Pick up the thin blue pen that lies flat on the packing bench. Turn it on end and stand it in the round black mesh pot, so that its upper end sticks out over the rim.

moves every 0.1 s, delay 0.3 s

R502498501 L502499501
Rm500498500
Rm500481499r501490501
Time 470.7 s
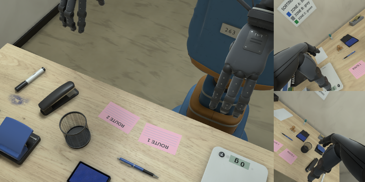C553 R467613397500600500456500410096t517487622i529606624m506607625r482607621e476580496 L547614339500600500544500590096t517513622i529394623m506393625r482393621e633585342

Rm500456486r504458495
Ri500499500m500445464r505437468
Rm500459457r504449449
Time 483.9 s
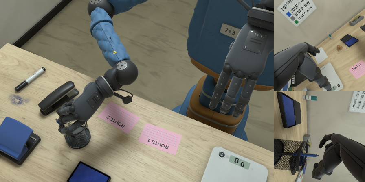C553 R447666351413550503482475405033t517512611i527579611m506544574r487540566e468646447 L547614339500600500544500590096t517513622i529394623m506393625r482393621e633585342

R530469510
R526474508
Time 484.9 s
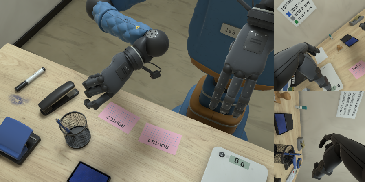C553 R466646357413550503482475405033t517513610i527579611m506544575r487540567e468640441 L547614339500600500544500590096t517513622i529394623m506393625r482393621e633585342

hold
hold
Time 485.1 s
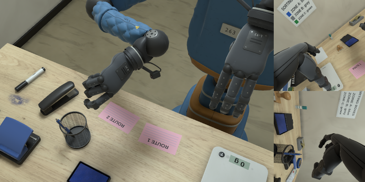C553 R466646357413550503482475405033t517513610i527579611m506544575r487540567e468640442 L547614339500600500544500590096t517513622i529394623m506393625r482393621e633585342

hold
hold
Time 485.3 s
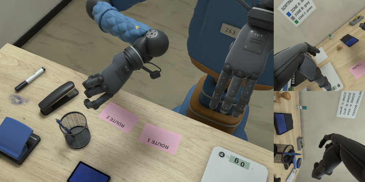C553 R466646357413550503482475405033t517513610i527579611m506544575r487540567e468640442 L547614339500600500544500590096t517513622i529394623m506393625r482393621e633585342

hold
hold
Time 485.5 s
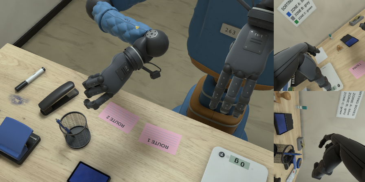C553 R466646357413550503482475405033t517513610i527579611m506544575r487540567e468640442 L547614339500600500544500590096t517513622i529394623m506393625r482393621e633585342

done
